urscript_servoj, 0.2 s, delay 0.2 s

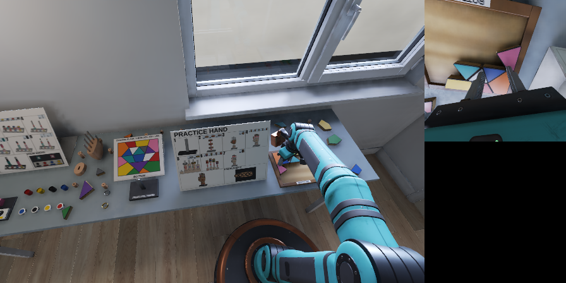R joints 35 -11 130 0 60 -39, 415 -250 36, 0 0 -100, -7 100 0, 47. Camera 140 298 898, 51 -26 -82, -45 -89 1
servoj([0.6153, -0.1883, 2.2762, -0.0002, 1.0544, -0.6871])
rq_move(145)

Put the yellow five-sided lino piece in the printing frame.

servoj([0.6149, -0.1908, 2.2689, -0.0003, 1.0655, -0.6867])
rq_move(119)
